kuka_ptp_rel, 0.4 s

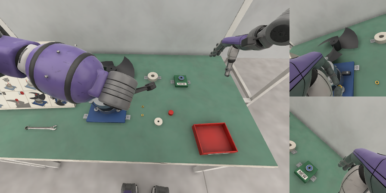R joints 101 66 -88 105 69 -56 33, 528 -265 210, 0 0 -100, 97 23 0, 96, tips 15 -12 123, 21 106 124, 4 106 125, -13 107 122. L joints 100 36 -108 135 46 -101 136, 363 105 127, -1 -7 -100, -83 -55 5, 0, tips 18 -34 106, 19 -55 107, 7 -44 67, -10 -41 60. Torso joints 504. Base. Head 4 55. Camera 114 5 537, 57 4 -82, 8 -100 0

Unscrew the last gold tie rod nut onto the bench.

R: PTP_REL {A1 0.27, A2 0.12, A3 0.15, A4 0.19, A5 0.08, A6 -0.19, A7 -0.01}
L: PTP_REL {A1 4.66, A2 3.23, A3 -5.69, A4 4.25, A5 -8.65, A6 19.17, A7 -25.09}
L: GRIP(0.3)
L: SET_thumb({thumb_x -0.2, thumb_y -1.9, thumb_z 0.0})
L: SET_index({index_x 1.0, index_y 2.1, index_z -0.2})
L: SET_middle({middle_x 0.0, middle_y 0.1, middle_z -1.2})
SET_torso({t1 -1.1})
